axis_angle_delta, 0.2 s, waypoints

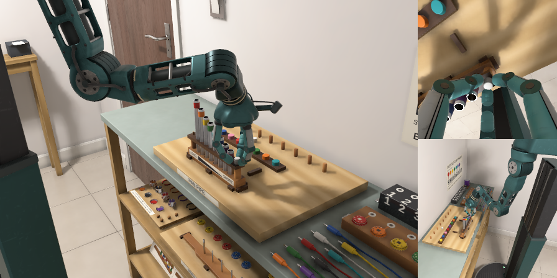R 319 -282 110, 0 0 -100, -97 -23 0, 17, tips 0 -16 153, 15 9 153, -15 8 153. Base. Camera -360 -800 573, 67 60 -44, 65 -76 -5

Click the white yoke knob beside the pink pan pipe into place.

position: 0.0 0.0 0.0; gripper: 0.6; thumb: 0.0 0.4 -0.1; index: -0.5 -0.3 -0.1; middle: 0.5 -0.3 -0.2
base: 0.0 0.0 0.0
